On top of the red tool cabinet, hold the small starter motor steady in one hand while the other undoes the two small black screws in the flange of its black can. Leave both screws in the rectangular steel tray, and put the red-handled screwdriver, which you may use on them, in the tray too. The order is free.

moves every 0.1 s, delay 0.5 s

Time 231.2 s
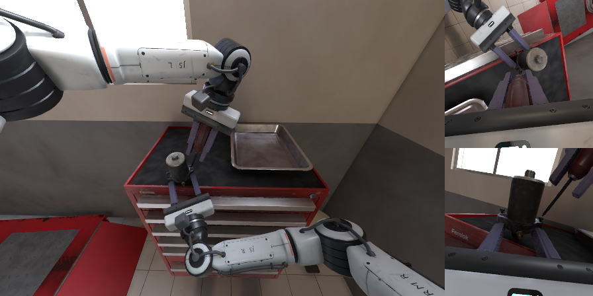C534 R461588347463482591593489535055e559584286 L477567339464593510410463521032e438504292

L500507501507481497500
L500507501512467496500
L500507501517455495500e501496498
L500507501519450494500e501494497
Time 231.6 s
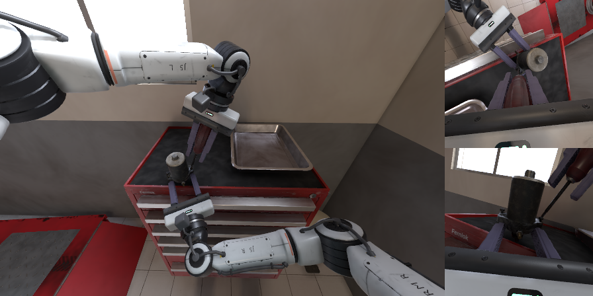C534 R461588347463482591593489535055e559584286 L477568340464593509410462521032e438505293

L500507501520449494500
L500507502520449494500
L500507502519449494500
L499507502519449493500
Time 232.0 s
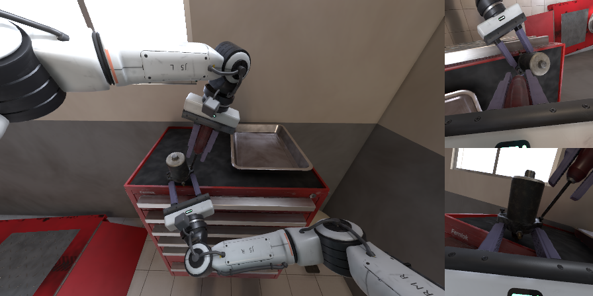C534 R461588347464482591593489535055e559584286 L477568340464593509408466481032e439503292

L499507502520449494500e501494496
L499507502520449494500e502493495
L499507502520449494500e502494496
L499507502520449494500e501494496
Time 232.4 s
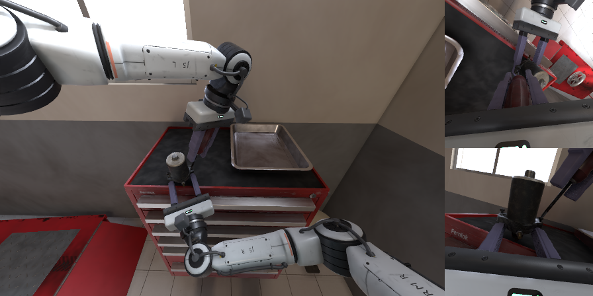C534 R461588347464482591593489535055e559584286 L478568340463593509448488415032e441501291

L498507502520449494500e502494496
L498507501520449494500
L498507501520449494500
L498507501519449494500
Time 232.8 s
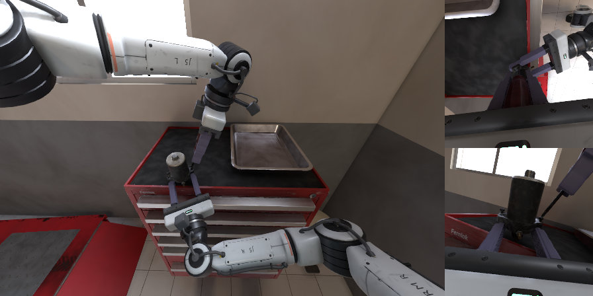C534 R461588347464482591593489535055e559584286 L478568340464593509522518404032e443498289

L498507501519449494500e499500500
L498507501520449494500
L498507501520449494500e496501501
L498507500520449494500e497501501
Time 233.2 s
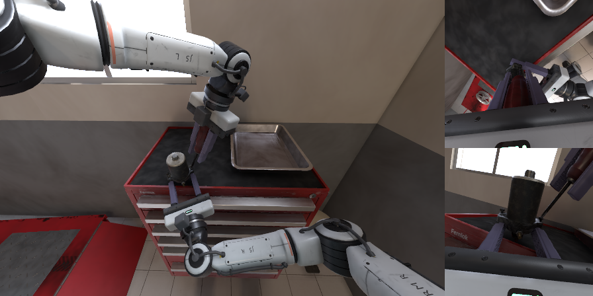C534 R461588347464482591593489535055e559584286 L477568341464593510582536455032e445495286

L498507500519449494500e495502502
L498507500519449494500e497501501
L498507500519449494500e495502502
L499507500520449494500e497501501
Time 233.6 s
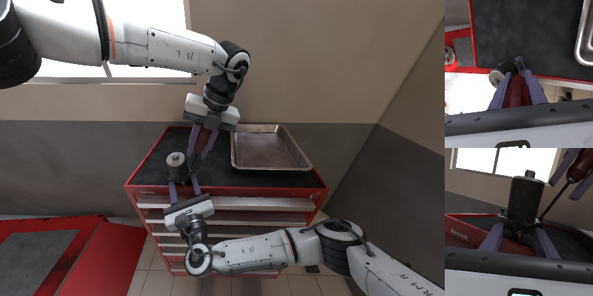C534 R461588347464482591593489535055e559584286 L477568341464593509588531535032e446494285

R500496500 L499506500519453495500
R500498500501500499500 L500503500512470497500
R500501500 L500499500
R499501500500500499500 L499496500
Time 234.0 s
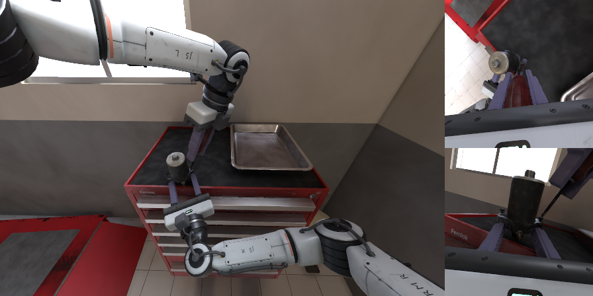C534 R461588347464482591593489535055e559584286 L477567340464593509538506593032e445494285

L499494499
L500495499
hold
hold
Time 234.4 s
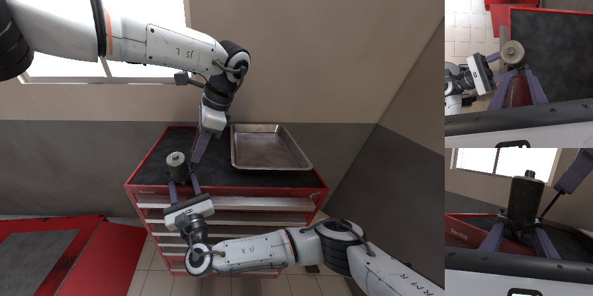C534 R461587347464482591593489535055e559584286 L477567340463592509484484597032e446492284

hold
L501497500
L503493500
L506489500501502501500
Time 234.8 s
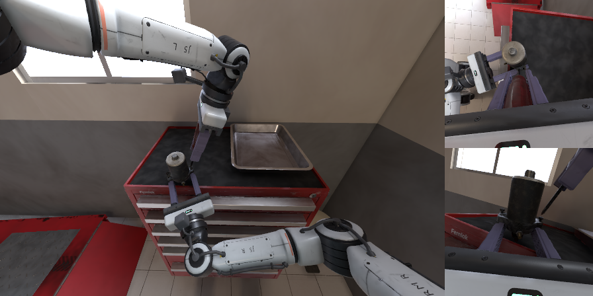C534 R461587347464482591593488535055e559584286 L476566340464593509484484597032e446492284

L510487503502505502500
L516489510503513503500
L521494517505521505500
R500500500 L525498521507526507500
R500498501 L527499523507529507500e509504501
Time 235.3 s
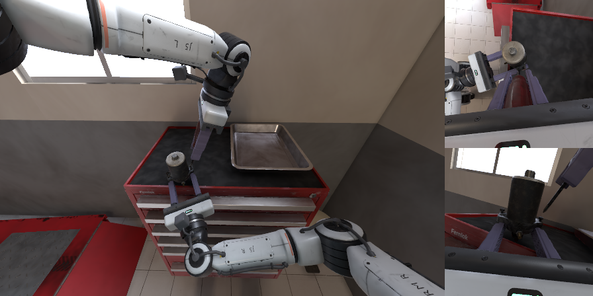C534 R461587347464482591593488535055e559584286 L477564340463593509484484597032e447491283

R500498503498502500500 L529499523507529507500e505505503
R501497507497505500500 L529499523508529506500
R501497509496506500500 L530499522508529506500
R501497509496506501500 L530498522507529507500
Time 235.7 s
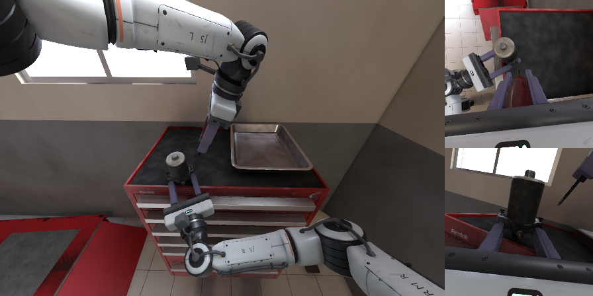C534 R461587347464482591593488535055e559584286 L485560345462589524508478597032e454491282

R501498509495507501500 L531500522507529507500
R502499509495507501500 L532502521508529506500
R501499509496506501500 L532504520508530506500
R501499509496506501500 L532506520507530507500
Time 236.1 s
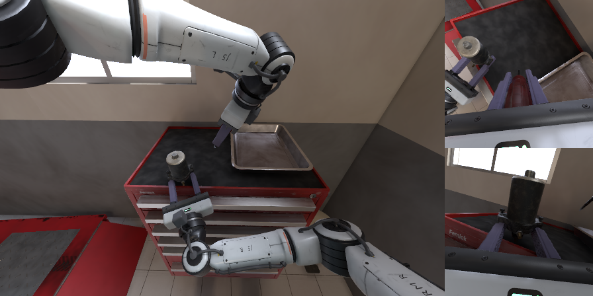C534 R461588349468486594595489531055e556584286 L498560355469581549552471581032e456493282

R501499509495506501500 L532510520507529507500
R501500509496506501500 L533513519507529507500e493518514
R501501508497505500500 L533514518507529506500e492522516
R500500505498503500500 L532514519507529506500
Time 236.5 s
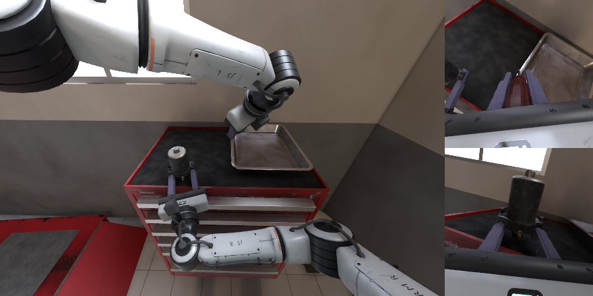C534 R462588353478493597597492522055e551584285 L512560365487572568584472547032e457495283

R501500503 L533514518508529506500
R501501501 L532515517508528506500
R500501500500500500500 L529515515507526506500
L526515514505523505500
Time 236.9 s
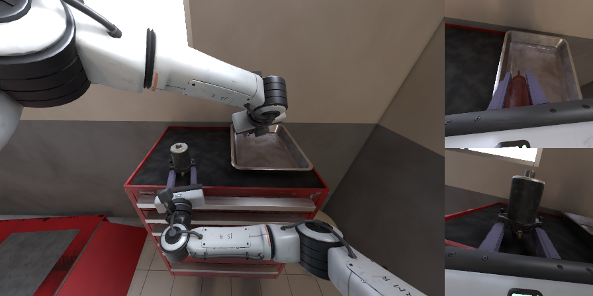C534 R462588357487499599599495513055e545584285 L526565373511564576598480502032e455502289

L520515511504518504500
L514516508503512503500
L509516506502507501500
L505517504501503500500
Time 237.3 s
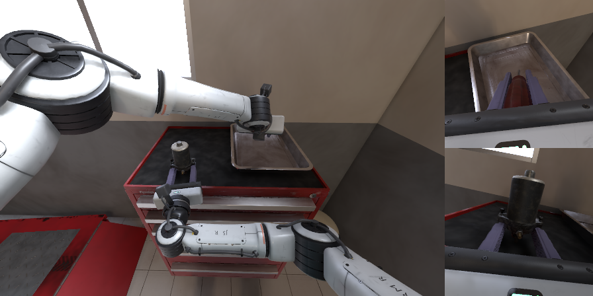C534 R462589358489501599599495511055e545584285 L541571381538559572591492459032e454513294

L502516503
L501514501
L501510501
L501507501
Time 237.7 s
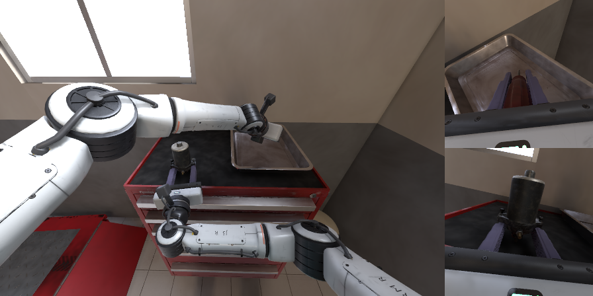C534 R462589358489501599599495511055e544584285 L549578385551558564578500438032e457525297

L500503500
hold
hold
hold
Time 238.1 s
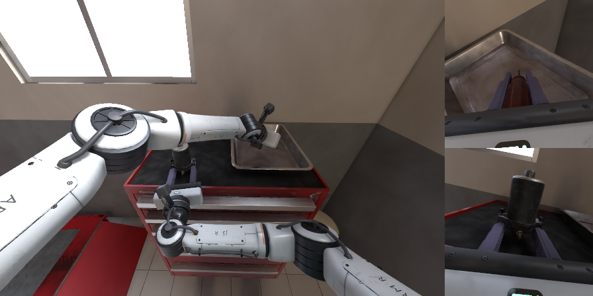C534 R462589358489501599599495511055e545584285 L550585386552557564577500437032e458529298

hold
hold
hold
R500498499
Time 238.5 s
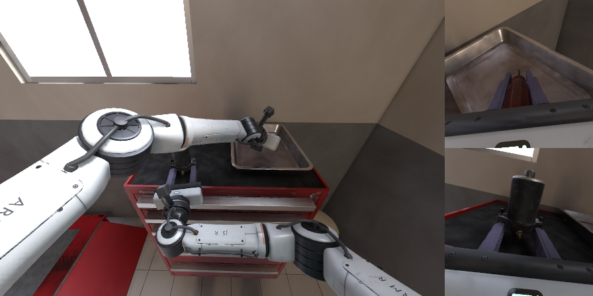C534 R462589358489501599599495511055e545584285 L550586387552557564578500437032e459530298

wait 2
R500499500
hold
L500500500500500500509
hold
L500501499
L500502499
L500503499
L499505497
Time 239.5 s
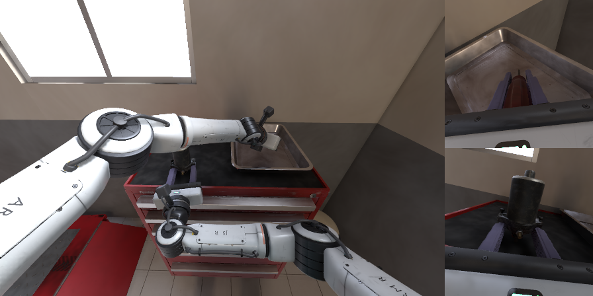C534 R462588358489501599599495511055e545584285 L550586387552557564578500437032e459530298

L497508496
L497509496
L496509495
L497508495499500501500e495503502
L498506496e495505502
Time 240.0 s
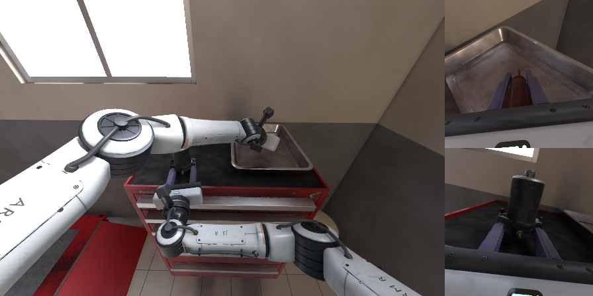C534 R462588358489501599599495511055e545584285 L550587387552557564578500437032e458530298

L498505497
L499503499500500500528
hold
L500500499
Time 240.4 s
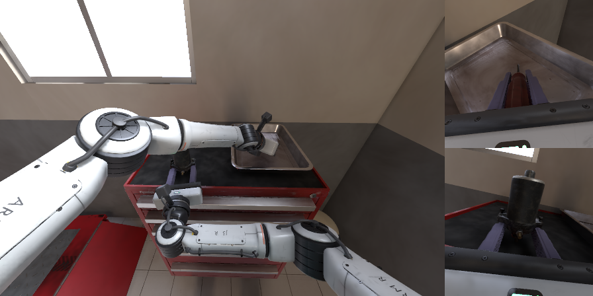C534 R462588358489501599599495511055e544583285 L549591385552557564578500437032e457530298

hold
hold
hold
hold
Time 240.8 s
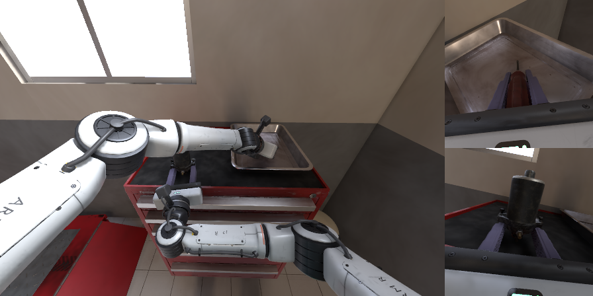C534 R462589358489501599599495511055e544584285 L548593384552557564578500437032e456531299

hold
hold
hold
L499495499
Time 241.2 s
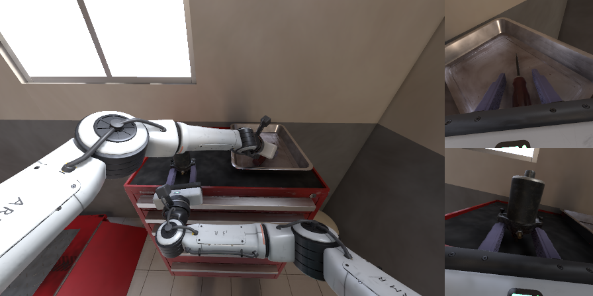C534 R462589358489501599599495511055e544584285 L548593384552557564578500437060e456531299

L499489498
L498481497
L496474495500501501497
L490472493498503504500
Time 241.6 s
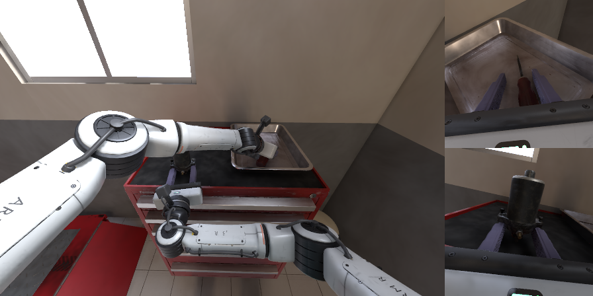C534 R462589358489501599599495511055e544584285 L548593384552557564578500437060e456531299

L484475491497505507500
L477480488495509511500
L471484484493512515500
L467486482491514517494
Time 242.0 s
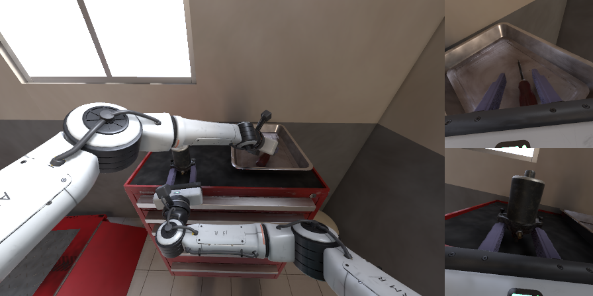C534 R462589358489501599599495511055e544584285 L547585383552558563577501437060e453526298

L466488482491515518500
L464488482491515518494
L463488482491515519500
L461491481491515519494
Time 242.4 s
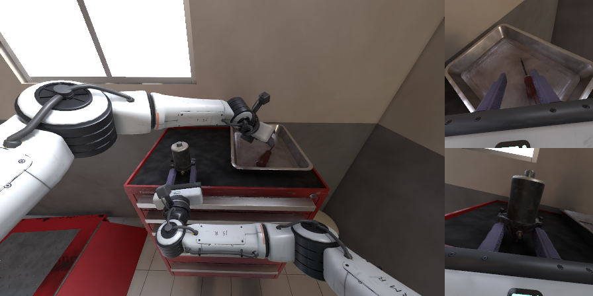C534 R462589358489501599599495511055e545584285 L537576378548570553568508427057e444519298

L459494480491515519500
L455497480491515519494
L453500480491514519500
L450503479491514519494
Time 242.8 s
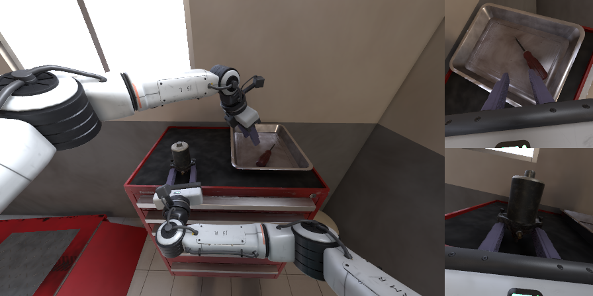C534 R462589358489501599599495511055e545584285 L522570370537587533547513413045e441516297

L449506479492514518500
L453508482493512516494
L459509486494509514500
L468510490495506510500
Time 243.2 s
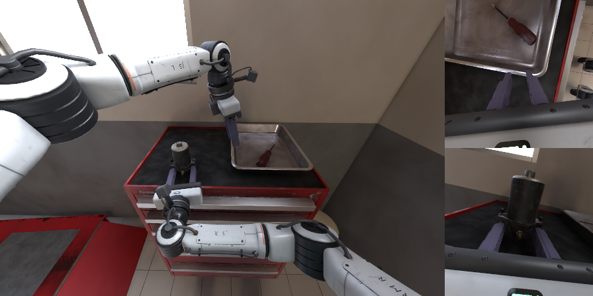C534 R462589358489501599599495511055e544584285 L503568361517598514522510403033e441513296

L476511494497504506500
L483511497e488499499
L488511499
L493507500
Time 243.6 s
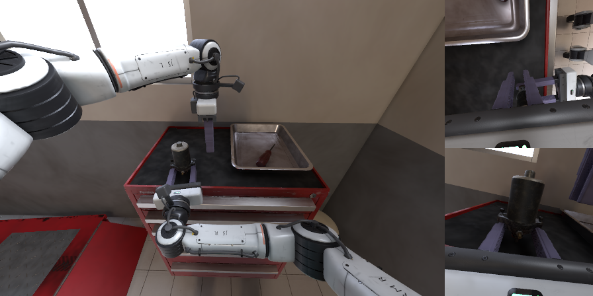C534 R462589358489501599599495511055e545584285 L483571353495600503502503400021e436512296

L496505500
L498502500
hold
L500500500
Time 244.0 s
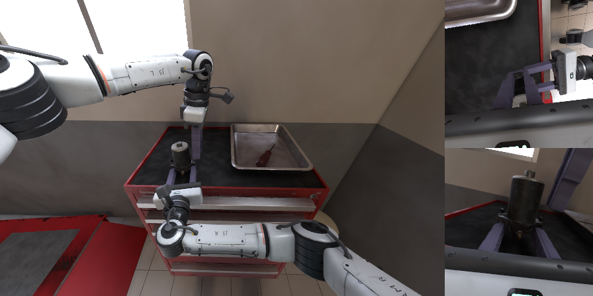C534 R462589358489501599599495511055e545584285 L475576352490600500498500400021e431512296

hold
hold
L500501499
L500502499
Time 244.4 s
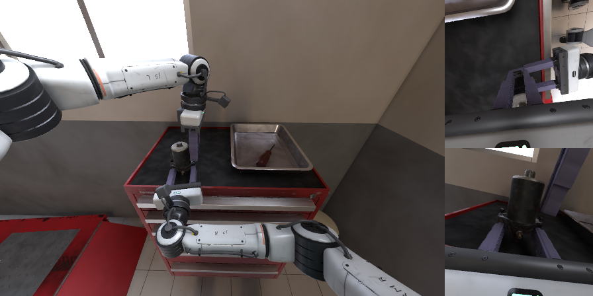C534 R462589358489501599599495511055e544584285 L474577352490600500498500400021e429512296

L500504500
L500505500
L499506499
L499506499
L500505499
L500503500
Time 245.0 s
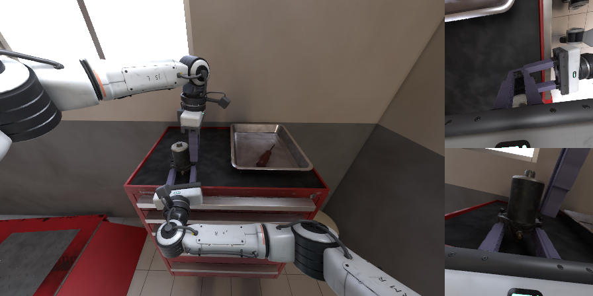C534 R462589358489501599599495511055e544584285 L474578352490600500498500400021e429513296

L500501500
hold
L500499500500500500494
hold
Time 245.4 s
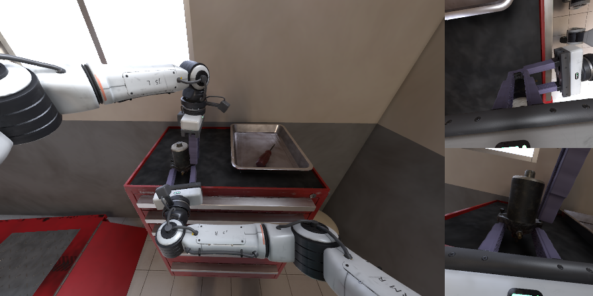C534 R462589358489501599599495511055e545584285 L473581351490600500498500400021e429514296

hold
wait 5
L500500499500500500495
hold
L500500500500500500497
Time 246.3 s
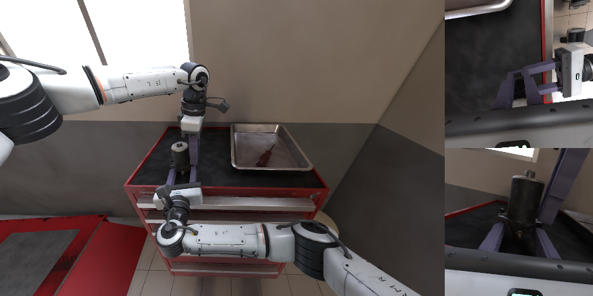C534 R462589358489501599599495511055e544584285 L473581351490600500498500400021e429514296

hold
hold
hold
L500500500500500500497
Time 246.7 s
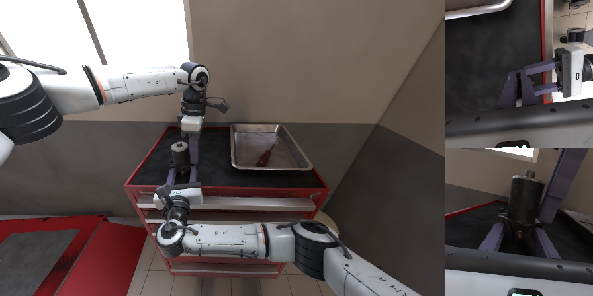C534 R462589358489501599599495511055e544584285 L473581351490600500498500400010e428514296

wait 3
L500498499
L500497499
L500495499
L500493500
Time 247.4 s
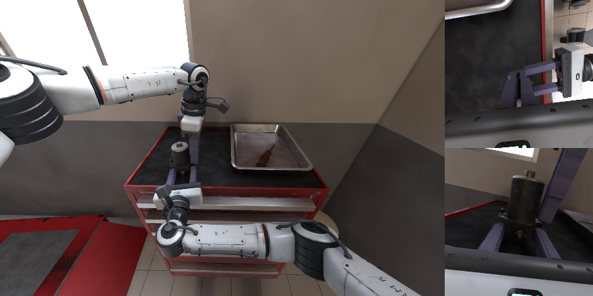C534 R462589358489501599599495511055e544584285 L473581352490600500498500400008e429514296

L500492500
L500493499
L500494499
L500496500
hold
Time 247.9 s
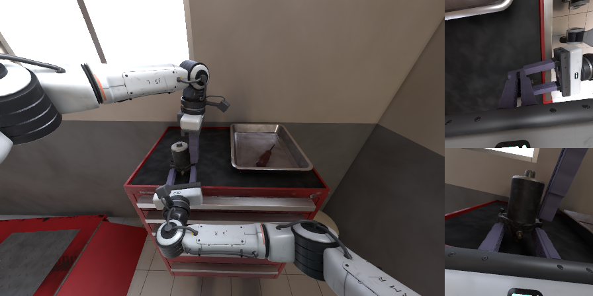C534 R462589358489501599599495511055e544584285 L473579351490600500498500400008e429513296

hold
hold
L506498500
L512496500
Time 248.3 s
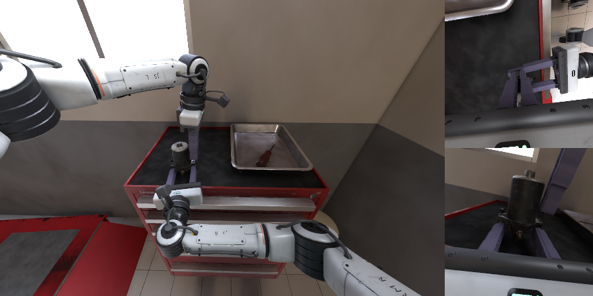C534 R462589358489501599599495511055e544584285 L473577351490600500498500400008e429512296

L520496503502495498500
L526497507504490495500
L531499512505484491500
L534500515507480488500
L534501517508478486500
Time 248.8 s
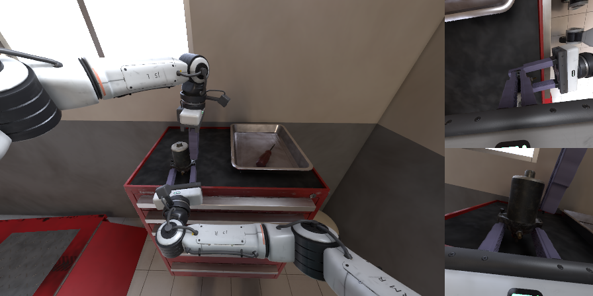C534 R462589358489501599599495511055e545584285 L475576352490600500498500400008e432512296

L533501518508477486500
L533501519508477486500
L534501519508477486500
L533500518508477486500
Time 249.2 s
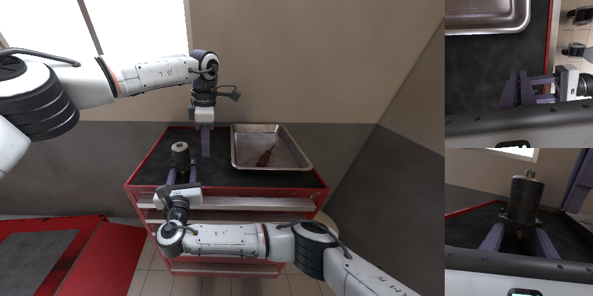C534 R462589358489501599599495511055e544584285 L487575356500600505517505402008e437514297

L532500518508478487500
L531501518508479487500
L528504518507480488500e513498498
L523508515506483490500e515501500
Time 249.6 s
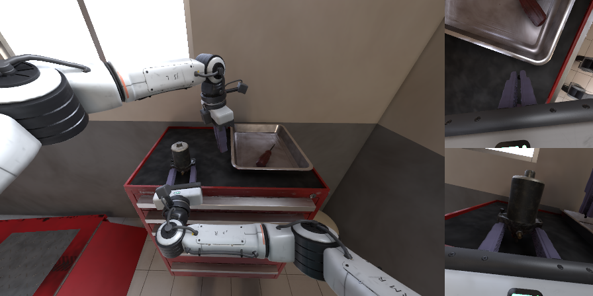C534 R462589358489501599599495511055e544584285 L502576364516597520551509415008e438515297

L519513513505488493500e513507501
L514520510503493496500
L509524507501497498500
L506524505
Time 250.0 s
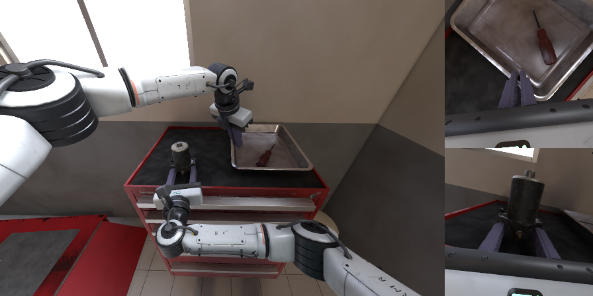C534 R462589358489501599599495511055e544584285 L515577372525589537578505437008e443515297

L504521504
L502516502501500500500
L500510500
L500506500
